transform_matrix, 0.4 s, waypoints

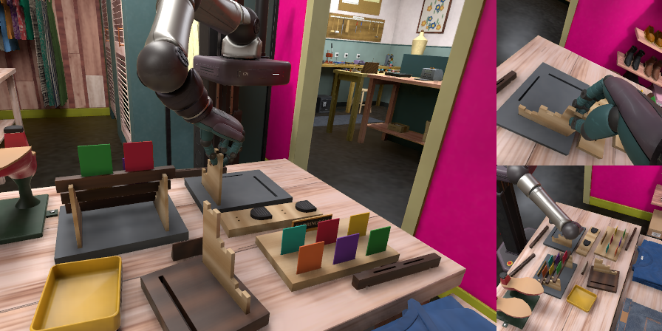R 495 -293 121, -25 9 -96, 11 99 6, 1, tips 16 37 124, 25 54 125, 8 53 125, -10 43 56, -22 42 51. Base. Camera 1051 -581 355, -78 51 -36, 52 85 6
matrix: -0.961 0.113 -0.253 0.495 0.095 0.992 0.085 -0.293 0.261 0.058 -0.964 0.121; gripper: 0.001; thumb: 0.016 0.037 0.124; index: 0.025 0.054 0.125; middle: 0.008 0.053 0.125; ring: -0.010 0.043 0.056; little: -0.022 0.042 0.051
base: 0.000 0.000 0.000

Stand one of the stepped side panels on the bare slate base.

matrix: -0.968 0.116 -0.224 0.490 0.101 0.992 0.077 -0.293 0.231 0.052 -0.972 0.112; thumb: 0.018 0.057 0.117; index: 0.022 0.045 0.122; middle: 0.005 0.044 0.120; little: -0.022 0.042 0.050
